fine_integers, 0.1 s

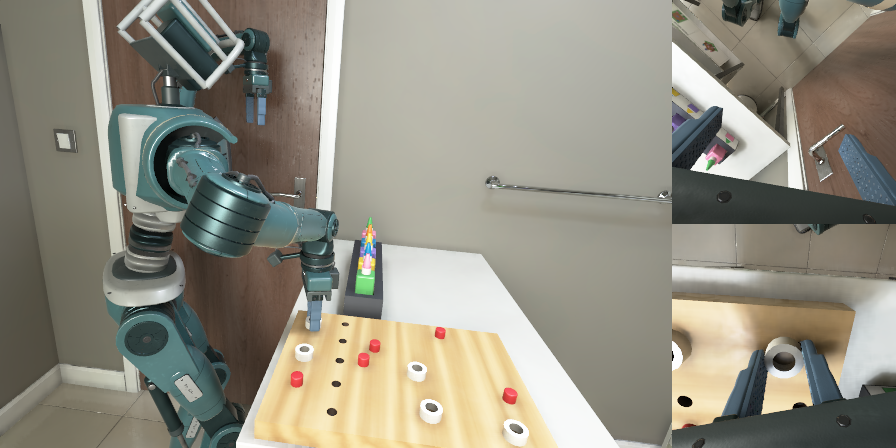R 255 -349 49, 0 -1 -100, 28 96 -1, 33. L 266 147 427, 0 0 -100, 0 100 0, 110. Base. Camera -46 -980 479, 45 84 -29, 89 -45 7
25525,-34920,4934,-4421,-31069,91,3274,26559,14665,42732,4,-31413,59,11000,0,0,0

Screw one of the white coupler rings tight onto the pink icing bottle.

25525,-34920,5734,-4285,-31088,92,2597,26559,14668,42734,4,-31413,60,11000,-14,-15,-3
